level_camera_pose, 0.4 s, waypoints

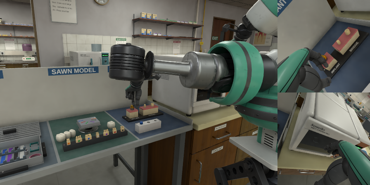R 456 78 932, 0 100 0, -14 0 99, 96, tips 15 -12 123, 21 106 124, 4 106 125, -13 107 122, -28 104 102. L -9 302 927, 0 100 2, 23 2 -97, 25, tips 15 -27 125, 24 -67 126, 6 -67 125, -10 -40 63, -21 -40 58. Base. Camera 411, 0 24 97, 100 -2 0
R614519483500600500486500599096t500500500i500500500m500500500r500500500l500500500 L498576482500600502523502403025t500500500i500500500m500500500r500500500l500500500 B500500500

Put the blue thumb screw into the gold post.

L505581458501600499517499401025m501500500r500499504l500500502
